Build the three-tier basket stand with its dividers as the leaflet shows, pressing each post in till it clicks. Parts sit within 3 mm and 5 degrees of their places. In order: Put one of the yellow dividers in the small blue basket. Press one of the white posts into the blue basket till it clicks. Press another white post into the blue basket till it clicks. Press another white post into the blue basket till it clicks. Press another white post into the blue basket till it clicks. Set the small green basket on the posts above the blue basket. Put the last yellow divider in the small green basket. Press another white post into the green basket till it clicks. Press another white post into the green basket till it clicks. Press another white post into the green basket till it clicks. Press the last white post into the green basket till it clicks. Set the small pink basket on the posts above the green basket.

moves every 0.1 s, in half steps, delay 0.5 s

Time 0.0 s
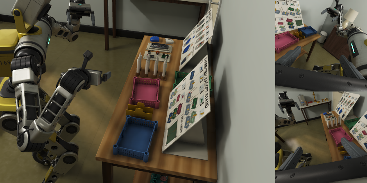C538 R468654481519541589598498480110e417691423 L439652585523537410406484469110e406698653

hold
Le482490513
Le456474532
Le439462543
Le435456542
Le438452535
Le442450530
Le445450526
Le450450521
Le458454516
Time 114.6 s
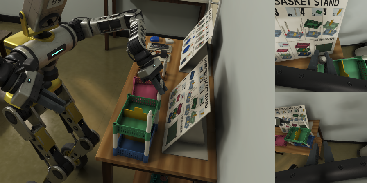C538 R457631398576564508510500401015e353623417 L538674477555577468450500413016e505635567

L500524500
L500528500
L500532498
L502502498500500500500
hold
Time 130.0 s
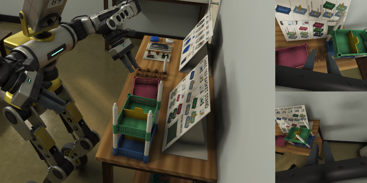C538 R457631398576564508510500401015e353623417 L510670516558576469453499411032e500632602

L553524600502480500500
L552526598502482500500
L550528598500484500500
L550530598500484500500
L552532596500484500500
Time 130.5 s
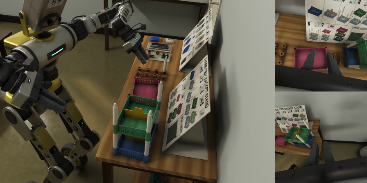C538 R457631398576564508510500401015e353623417 L524675543562576480470499405032e488644626

L552536594502486500500
L550540594502488500500
L549540592500488500500
Re500500500 L547540586e466520515
L541538575
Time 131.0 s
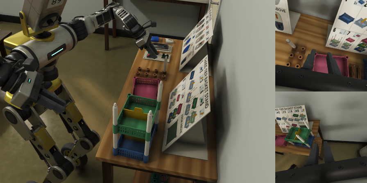C538 R457631398576564508510500401015e353623417 L538683569564576489484499401032e473654639

L530530552
L519526534
L510514515
L503504504
hold
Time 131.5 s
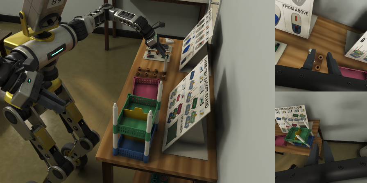C538 R457631398576564508510500401015e353623417 L551693593564576494492500400032e463659644

hold
L506512499
L512526498
L514540498
L514548498
L512548500
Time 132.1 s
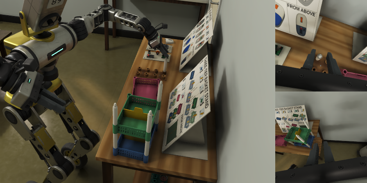C538 R457631398576564508510500401015e353623417 L553697597564576495492500400032e461660645

L508546499
L504538499
L500530500
L498516500
hold
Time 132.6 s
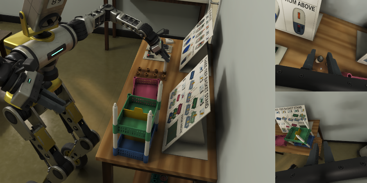C538 R457631398576564508510500401015e353623417 L557707597564576495492500400032e464658644

L500500500
L500500500500500502468
hold
hold
hold
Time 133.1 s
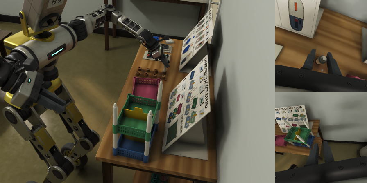C538 R457631398576564508510500401015e353623417 L557714597564576495492500400032e466658643

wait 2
L502480500
L500462500
L497458494
L494464485
L483468462500502500500
L471470439500504500500
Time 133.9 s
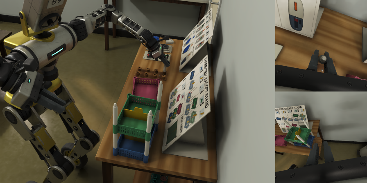C538 R457631398576564508510500401015e353623417 L557714597564577495492500400016e466658643

L462466419502508500500
L457464407500512500500
L456462401500514500500
L454460402500516500500
L453460400500518500500
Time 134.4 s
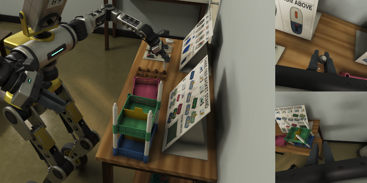C538 R457631398576564508510500401015e353623417 L554703591564577494491500400016e466658643

L453462400500518500500e549472461
L455462399500518500500e554466456
L456460401500520502500e553458448
L453462400500520502500
L455462399500520500500
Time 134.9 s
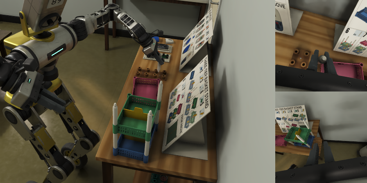C538 R457631398576564508510500401015e353623417 L542693566563576487479500402016e477654637

L455466397498520500500
L455466399498518500500
L455466399500518500500e539456416
L455468397500518500500e531454409
L455468397500516500500e525458406
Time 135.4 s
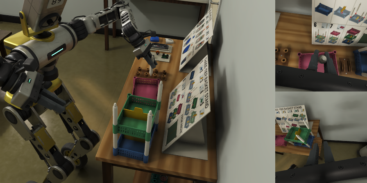C538 R457631398576564508510500401015e353623417 L530683539560577476462501407016e491644622

L455470397498514500500e518464402
L457470399498512500500e510466402
L460472405498508500500
L467478422500504500500
L473486441
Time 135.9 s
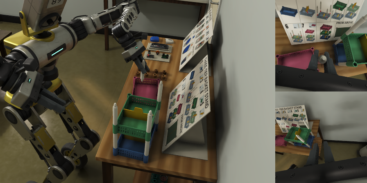C538 R457631398576564508510500401015e353623417 L518674512555577467448501415016e501632598

L485504468
L497522490
L500520500
L500508502
hold
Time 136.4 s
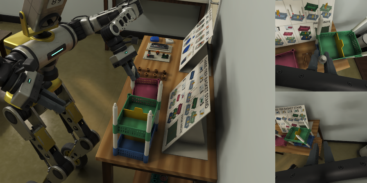C538 R457631398576564508510500401015e353623417 L507667487552577463441500419016e502625575

hold
hold
L500504502
L498506502500502500500
L498510502
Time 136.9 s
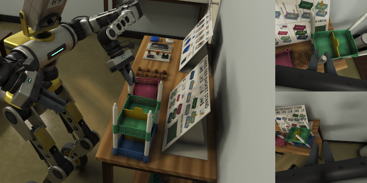C538 R457631398576564508510500401015e353623417 L506670485552577463441500419016e503627573

L500510500
L500512500
L500512500
L500512500
L500512500
L500512500
